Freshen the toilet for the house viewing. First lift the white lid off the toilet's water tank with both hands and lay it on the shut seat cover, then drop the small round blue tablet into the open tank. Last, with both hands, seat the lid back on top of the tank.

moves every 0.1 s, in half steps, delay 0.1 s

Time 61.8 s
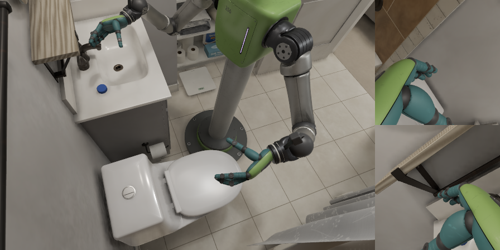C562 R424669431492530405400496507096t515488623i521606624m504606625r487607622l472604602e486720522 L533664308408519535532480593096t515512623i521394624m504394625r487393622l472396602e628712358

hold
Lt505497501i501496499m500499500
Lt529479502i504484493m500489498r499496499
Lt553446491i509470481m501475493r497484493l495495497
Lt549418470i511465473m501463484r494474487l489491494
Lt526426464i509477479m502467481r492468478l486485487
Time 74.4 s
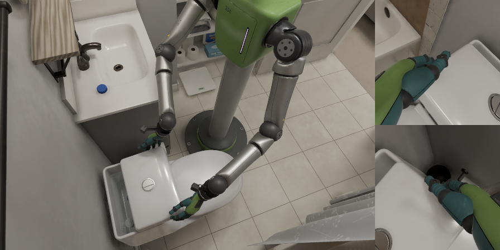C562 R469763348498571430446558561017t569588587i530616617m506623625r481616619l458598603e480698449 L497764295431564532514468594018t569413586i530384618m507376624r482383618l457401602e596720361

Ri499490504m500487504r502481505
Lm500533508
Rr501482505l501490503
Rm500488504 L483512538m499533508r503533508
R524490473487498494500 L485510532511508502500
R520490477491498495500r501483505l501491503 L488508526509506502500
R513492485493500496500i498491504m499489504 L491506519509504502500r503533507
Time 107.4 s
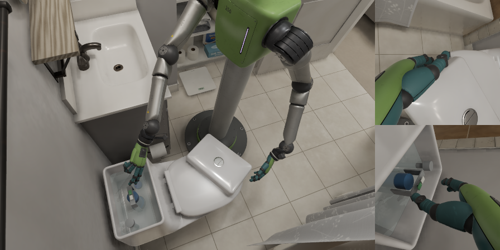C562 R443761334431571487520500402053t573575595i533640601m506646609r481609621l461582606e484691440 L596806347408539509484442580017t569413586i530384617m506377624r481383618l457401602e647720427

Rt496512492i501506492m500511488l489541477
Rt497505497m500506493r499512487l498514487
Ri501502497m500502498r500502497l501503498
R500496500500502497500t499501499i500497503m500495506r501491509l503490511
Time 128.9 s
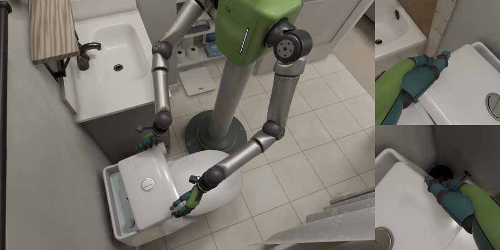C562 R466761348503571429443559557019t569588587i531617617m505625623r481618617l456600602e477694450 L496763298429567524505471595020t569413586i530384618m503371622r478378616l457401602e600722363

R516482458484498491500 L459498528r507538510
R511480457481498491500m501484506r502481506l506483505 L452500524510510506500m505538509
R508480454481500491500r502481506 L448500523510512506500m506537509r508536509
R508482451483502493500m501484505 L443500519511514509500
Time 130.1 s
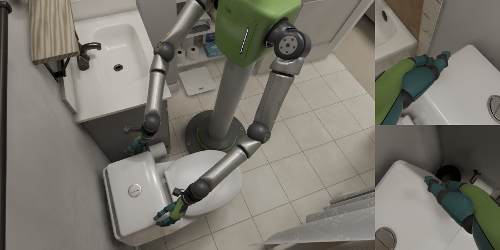C562 R452761342500565424449565556015t569588587i531612619m506624624r481617618l457598602e480692444 L480764288431566529510469594018t569413586i530384618m505376624r480382618l457401602e578712355

R501480453i496497501 L444494525
R503482454481498494500i496498501 L448494526
R503482454481498494500i497499501r504479507l507485505 L451494529m506534508
R503482454480498496500i498500500 L450494530m506532507
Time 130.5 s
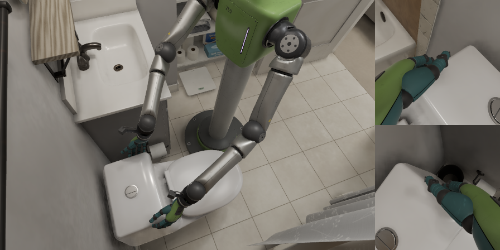C562 R449761341500565424451566556015t569588587i527612619m503624624r478617618l458598602e481690442 L476764286431567529509469595016t569413586i530384618m505379625r480385619l457401602e573709354

R505484454i500501500m504485506 L454496531m506530507
R510488455479496500500 L458500535506512511500
R511492457i501502499m505485506r507479507 L464506538507512514500m506527506r509529506
R513496458478494504500i502503499m506485506 L466510539m506526506r509528506
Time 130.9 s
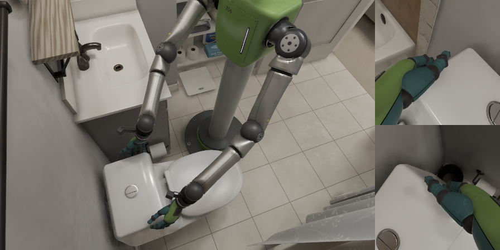C562 R449761340500565424451566557015t569588587i527612619m503624624r478617618l458599602e482690441 L475764285430566527509471595015t569413586i530384618m506381626r480387620l457401602e572709354

R514498459476496506500i502503498m506485505r508478507l505485505 L466512539508514512500m505525506r508527506
R514502459i503504498m506485505 L466514542508514512500m504524506r507526506
R514504459476496503500r508479506 L469516542m504523506
R514504459m505487505 L469518542512514511500m503522506r506525506
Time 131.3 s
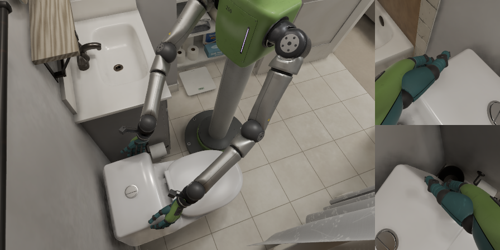C562 R449761341498564424449565556016t569588587i530616617m506622625r480615619l460597603e481691442 L476765286428565526510473596015t569413586i530384618m508381626r483387619l457401602e573710355

R514504459476496503500r507480506l503487504 L469520545m503521506r505524506
R513504458r507481506l502489504 L469522545m502520506
R513504458m503489504r506482506 Lr503523507
Rl501490503 L470520543m501519506
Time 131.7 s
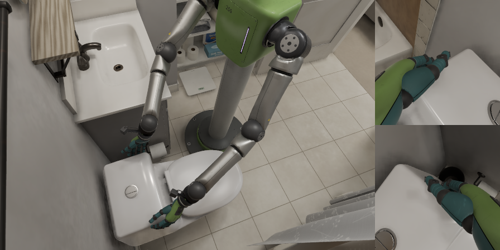C562 R450762341498565424448564556016t569588587i530617617m507621625r481614619l461596604e481692443 L476766286427563525511474596016t569413586i530384618m509380625r485386619l457401602e573711356

Rm502490503r506483506l500491503 Lr502523507
Rl499491503 Lm500519506
Rm501491503r505484505l499492503 Lr502524507l500501501
R514504459477498499500l498492503 Lm499519506r501524507
R520498462481498497500m501492503l498492502 L477516538513510503500m499518506r501523507l500501501
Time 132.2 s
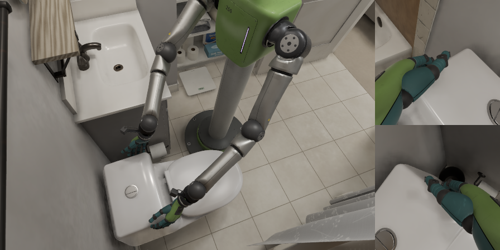C562 R450762341498564424448565556017t569588587i530617617m507622625r482615619l460597604e481692443 L476766286427563525511475596017t569413586i530384618m509378625r484384619l457400602e573711356

R527494463484496494500r504484505l497492502 L480512538509508505500m499518506r501523507
R528492458m500492503 L477506538m499518505r500523506
R527488457480498496500i500499500l495492502 L474498536510508506500m499518505l501502501
R527488457478498494500m499490504r502482506 L471492536509508505500
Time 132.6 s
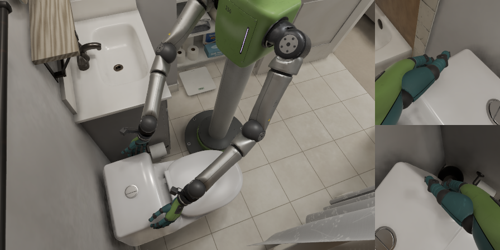C562 R450761340500566424448564556018t569588587i530617616m507625623r483618618l460599602e482691442 L475765287427564524511477597017t569413586i530384618m506376624r481382618l456399602e575712357

R526488459i500498501m499489505l495490503 L470488535507508504500l502504502
R526488459480500493500 L470486532r503527508l503505503
R524490457478500492500m500487506r504479508l495488504 L468486530506508505500r505528508l504506503
R524490457478500494500m500486506r504478508 L466486526m504522508r506529508l505507503
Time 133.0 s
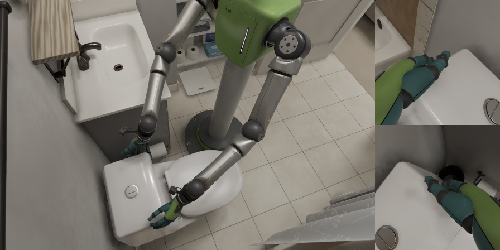C562 R450761340500565424449565556020t569588587i530617616m505627622r481620617l458602601e481691442 L475764287427564525512476596019t569413586i530384618m502374623r478380617l454398601e575712357

R521490455478502494500i500498502m501485507r504477508l496486504 L462488525505508507500m505523508l506508504
R521492452m501484507r505475509 L459488523505508507500r507530508
R519492451i500498501m502483507l498485505 L456488523505510507500m506522507l507508504
R521492449m503482507r506474509l498484505 L453488523r508528508
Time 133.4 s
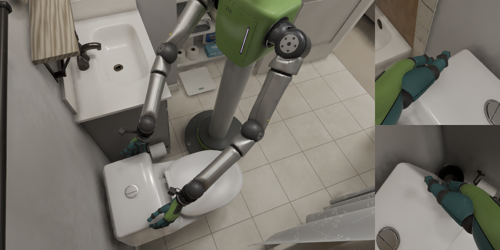C562 R449760339499565424450565557019t569588587i530616618m503627623r478621617l455602601e483690440 L474764286428565525511476596017t569413586i530384618m502378625r477385618l454400601e572710356

R521492449477500496500m504482507r507473509l499483505 L455490527m506520506l507508503
Rm504481507r508472509l499482505 Lm506518505l507508503
Rm505481507r509471509l499482506 Lm507517505
Rm505481507l500481506 Lm507516505r509523506l506507504
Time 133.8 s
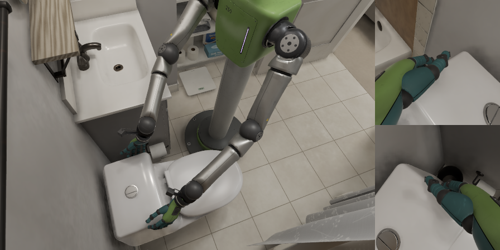C562 R449761339499566425450565558018t569588587i530615618m503626623r478619617l454601601e484689439 L473764285428565524511477597016t569413586i530384618m504380625r478387620l458401602e571710355

Rm505480507r509471508l500481506 Lm507515505
R522490450m506480507r510470508l500480506 L464492532m506514504r509522506
R518492458479500497500r510470508 L469494526505510507500r510521506
R516492466484500497500i500501499r510470508l500480505 L474496520503508505500m505513504l504509503
R511494475489502498500m505482506l500481505e502492491 L482496514502504507500m504512504r509520505
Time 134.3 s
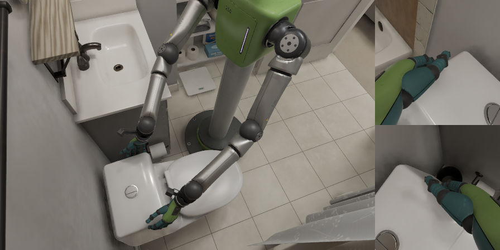C562 R448761340499568426450563559015t569588587i530615618m506621625r481614619l454597603e484689439 L473764285429566524511477597015t569413586i530384618m508381626r481388620l459402603e571710355

R507494483493504499500 L489496506502502507500m503510503r508518505
R505492488494504500500i500501500m503488503r506477505l500486503 L495496503502502504500m502507502r506515504l502505502
R507494492496504502500m501493502r504482504l501490502 L500496503500502503500m502504501r504512503l501503502
R511502496493502505500m501497501r503486503l501494501 L505500504502502501500m501501500r503509502l500501501
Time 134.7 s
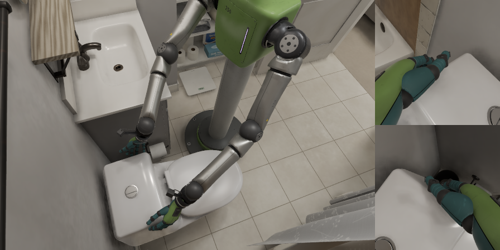C562 R447762342496570429451560563011t569588587i530616617m509611629r486604623l453587605e484688438 L474764284428566522509478597012t569413586i530384618m511386628r486393622l461406605e572710355

R518512497491502508500m501502500r502491502l502497501 L510504506506502500500m498498500r503507502l499500500
R523520501489502512500m500505498r500494501l502499500 L516508509510504498500m497496499r500504501l498499499
R526526501488502511500m497510496r497497501l501502500 L519512511511504499500m497495499r498503501l497497498
R523524498488502508500m496511496r495500500l501504499 L514512512510504501500m497494497r496502500l498496498
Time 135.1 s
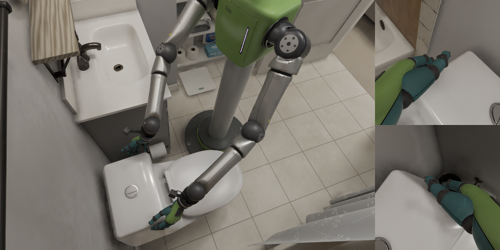C562 R450765344489567426446558560013t569588587i530616617m509616627r488603623l456587606e482692443 L477765285429565526511474596014t569413586i530384618m508383627r488391622l459405604e574711355

R518512492489500504500r495502500l501506499 L505508512508504499500m497494497r496501500l498496498
R516504485490498499500r495503499l502506499 L497508519508506499500r495502500
R517498478490498496500r497502499l503506499 L493508526510506501500r496502501
R518494476488498495500r496501500l504505499 L489510528510504501500m500499500
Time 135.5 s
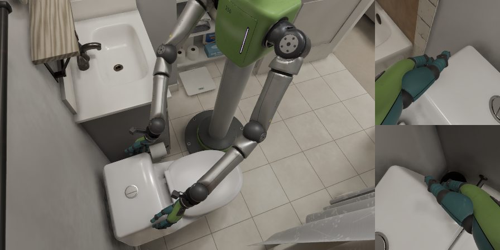C562 R452766343489563423444560558017t569588587i530616617m506623625r484613620l457595604e482694444 L478765287429564530514471595018t569413586i530384618m505376623r485383618l457401602e575711355

R521494473488498495500r496498501 L488514529510504501500r497508504
R521494470488498495500l503499501 L485516532m501505503r497511505
R522494469m499496501r495492503 L484516534510504501500m501508504r497515506
R522494469488498495500i499496502m499494502l502494502 L484518531m501511506r497518508
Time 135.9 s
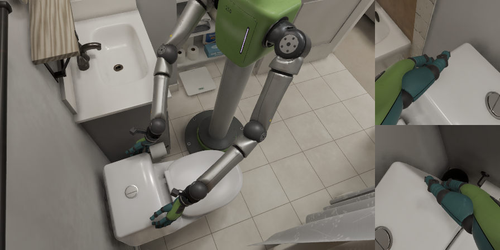C562 R454765341490562422444561556022t569588587i531620615m506629621r484622616l458605600e483694443 L477765289429564531514470594022t569413586i530384618m505367619r483374613l457401602e576712356

R522494469m499492504r495488505l502492503 L484518531513506501500m501514507r497521509
Ri499493503m499490505r495486506l501490504 Lm501516508r496523510l501501501
R522494472i500492504m499489506r494484507l501489505 Lm501518509r496526511
Ri500491504m499488506r494483507l501488505 Lm502520509r496528511
Ri500490504m499487506r494482507l501487506 Lm502522510r497530512l502502501
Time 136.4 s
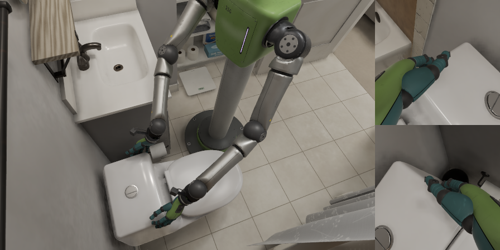C562 R454765340489562422444561556022t569588587i530620615m505629621r483622616l457604599e483694442 L477765289430564530514471595022t569413586i530384617m504367619r482374613l456400602e576712356

Ri500490504m499486506r494481507l501487506 Lm502524510r497531512
Ri500490504m500486506r494481507l502487506 Lm502525510r497533512
R526492467i500490504m500486506r495481507l502487505 L484518534m502526510r497534511
R529490461484498494500m501486506r495481507l503487505 L479514540516508503500m503527510r497535511
R530488454i501491504m501486505r495481507l503486505 L476512543m503528510r497536511
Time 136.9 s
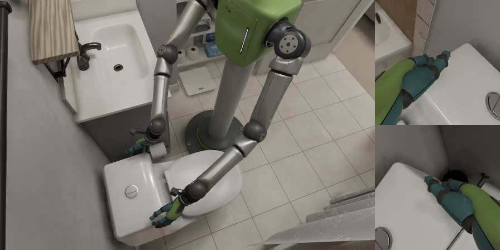C562 R453765341489563423444560557019t569588587i529617616m504626623r481619617l455601601e483694442 L477765289430565530514471595021t569413586i530384617m504370621r482376615l457402603e576712356

R531486453m501485505r496480507 L475512544m504529510r498538511
R532482451481496494500i501490504l504485506 L475512544m504531510r499540511
R532476448m502484506r497479507 L475512544517508505500m505532511
R533470447481494494500i502489504r497478507l505484506 L475510544519508506500m505534511r500541511l502500501
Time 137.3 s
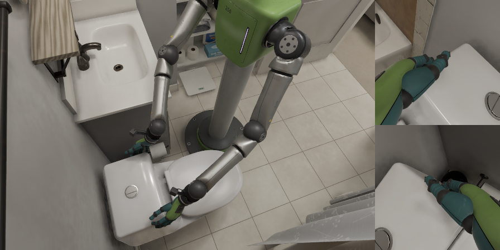C562 R453765341489564424443559558020t569588587i529618616m504626622r480620617l454601601e484693441 L477764289430565530514471595021t569413586i530384617m503369621r480376615l456402602e576712356

R533466447i502488505m503483507l506483506 L475510544522508506500m506535511
R533466447i503488505m503482507r499476508l506482506 L473510546m506536511
R530468447483494495500i503487505r500476508l507481507 L472510547519506506500m506538511l503500500
R528468450m504480507r501475508l507480507 Lm506539511
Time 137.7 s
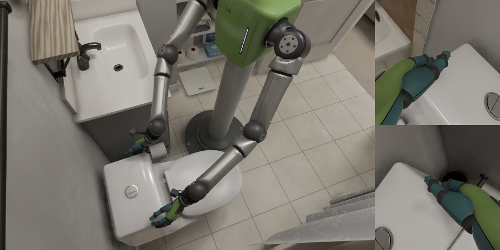C562 R453764340489564424443559558020t569588587i529618616m504627622r478620617l454602601e484693441 L477764289429564531514469594021t569413586i530384617m503370621r480376615l456401603e576712356

R524468452483492495500i503486505r501474508l507480507 L471510549517506505500m506541511
R521472452481492494500m504479508r502474508l507479507 L468510552517504505500m506541511l503500500
R520472453481492494500i502486505r502474508 L468510552m507541511
R524472452m504479507r502474508l507479506 L469510550516506506500
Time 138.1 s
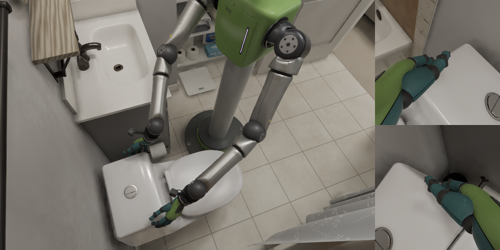C562 R451764341491564424442558557018t569588587i531616617m505626623r479618618l455601601e482692442 L476764289429563530511469594021t569413586i530384617m504370621r480377615l457401602e576712356

R528472450i501487505r502474507l507479506
Rl507479506
Ri500489504r502475507l507479506
Lm507541510
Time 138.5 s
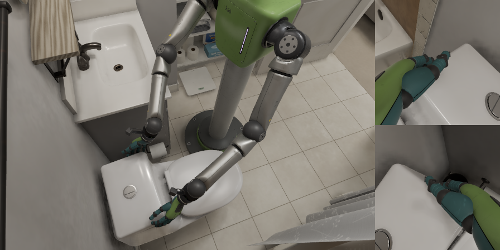C562 R450763341491565424442558557016t569588587i531614618m506623624r480616619l456599602e482692443 L476764289428563529510469594020t569413586i530384617m504370621r480377615l458401602e576713357

R534472450i500490504l507479506 L470508546
R530476454r502475506l508479506 L470506543m508541510
R528478458i499491503r503476506 L470504543513508506500
R528480456484496494500m502482506 L469502542
R528480453483498493500i498493502m501483506r502477506 L466500539512510505500
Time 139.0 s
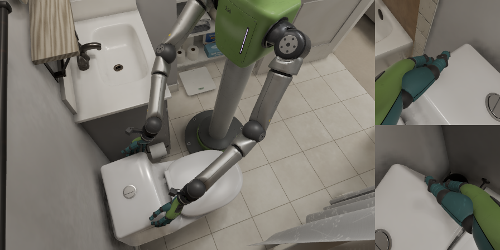C562 R449764342492564424441559556015t569588587i532613619m507622625r481615619l457598603e482693443 L476764289428564528510469595020t569413586i530384617m504372622r480378616l458401602e575712357

R531478450483500493500m501484506l507481505 L463500536512512505500
R532476448i498494502r502478506 L463502536l500500501
R532474448484500494500i498495502 L464502535512512505500m509538509
R532474448i498495502m500485505l507481505 L463502534512514505500
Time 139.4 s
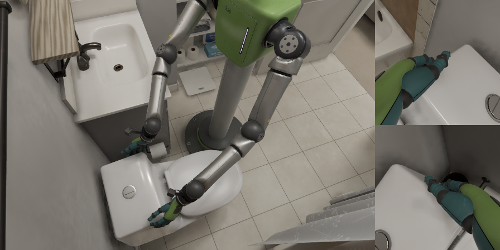C562 R449765341491564424443559557015t569588587i531613618m507622625r481615619l457598603e483693442 L475764288429564529511469595019t569413586i530384617m504373622r479380617l458400603e573710355

R530476447481500494500i498496502r502478506l507482505 L463504534r502537509l500501500
R530476447483500495500r502479506 L466504536512512508500
R534474450484500494500i498496502m500485505 L469504539l500501500
R532474451l508482505 L470506540m509537509
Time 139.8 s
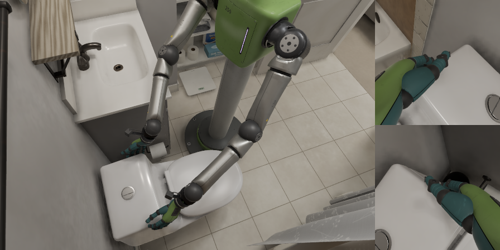C562 R449765340489563423444560557016t569588587i531614618m506623625r481616619l457598603e485692440 L473764286430565530513470594019t569413586i530384617m505374623r479380617l458401603e570708354

Ri497496502m500485505 Lr503536509
Rm500485504 L470504543l499501500
R531476453i497497501l507482505
Rm499486505
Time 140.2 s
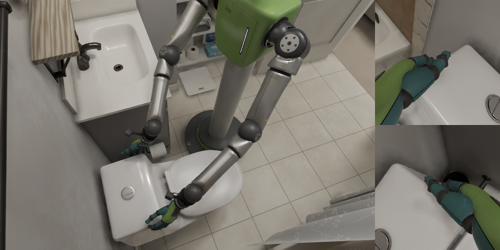C562 R449765340489564424444560558016t569588587i530615618m506623624r481616619l458599603e486692439 L473764286430564530513470594018t569413586i530384617m506374623r479381617l458401603e569708354

Rm499486505 L470504543513512506500l500501500
hold
Rl507481505 L472504544r503536508
Ll500499500
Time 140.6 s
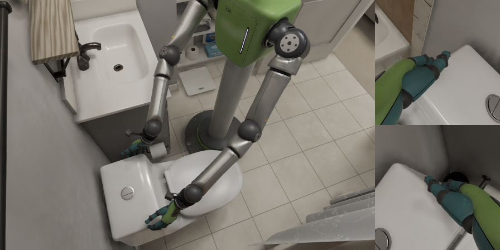C562 R449765339489564424444560558017t569588587i529616617m506624624r481617618l458599602e486692439 L473764286430564531514470594018t569413586i530384617m506374623r480381617l457402602e569707354

R531476455483498495500i499496501 L475506544m507536509
R530478457 L476508543
R530482460484498497500 L477510541
R527484463i499497502 L480510538510508506500
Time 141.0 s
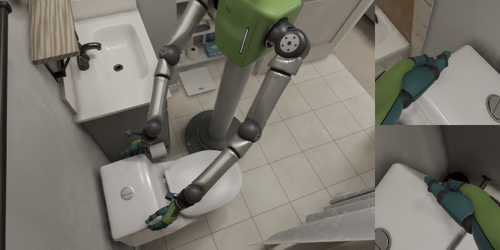C562 R449765340489564424444559558017t569588587i529615617m506624624r481617619l458599602e486692439 L473764286430564531514470594018t569413586i530384617m507375623r481381617l457401602e569707354

R526488464484498497500i500497502m499486505 L480510538509508508500
R526490467484500500500r501478506 L481512537m505534508r501534508
R525494469484500500500i500498501 L484514534510508506500
R522496472486498498500l506483504 L485512532509508508500
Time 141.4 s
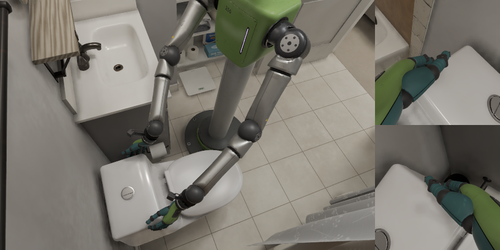C562 R449766340486563424442557558015t569588587i530614618m506622625r482614619l458597603e486693440 L474765285428563530515472595017t569413586i530384617m508377624r481384619l457401602e569708354

R520500475486498498500m498488504r500481505l505484504 L485510532
R517502478m498490504l505486504 L485510529509506505500m504531507r500531507
R516504479487500497500i500502499r499484505l505487504 L488510526
R513504482m497493503r498486504l505489504 L489510525509504502500m504529506r500528506
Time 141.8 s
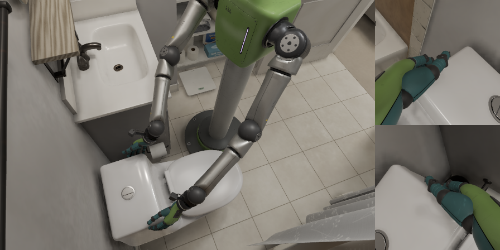C562 R449767341485564425441556559014t569588587i530614618m507619626r483611620l459594604e486693440 L474766285427561530516473595015t569413586i530384617m508381626r481388620l457401602e569708354

R512504484489500498500m497495502r498488504l504491503 L490506521m503526505r500526505
R508494485491500498500r500488504l504491503 L490502518506504502500m503522504r500522504
R506496487m498497501r500489504l504493502 L491500516m503520504r500520504
Rm498498500r500491503l504494502 Lm502517504r500517503
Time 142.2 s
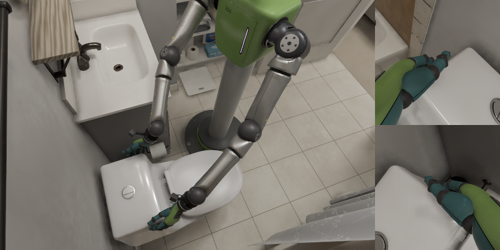C562 R449768342485564425441556559014t569588587i530615617m505618627r481611621l460593605e486694441 L475766284427561530516473595013t569413586i530384617m508386628r481393622l457401602e569708354

Rm499500500r500492503l503496502 Lm502514503r500515503
Rm499501499r500493502l503497501 L490502518m502512503r500513503
Rm500501499r500494502l503497501 Lm502511503r500511503
Rm500502499r500494502l502498501 Lm501509502r500509502
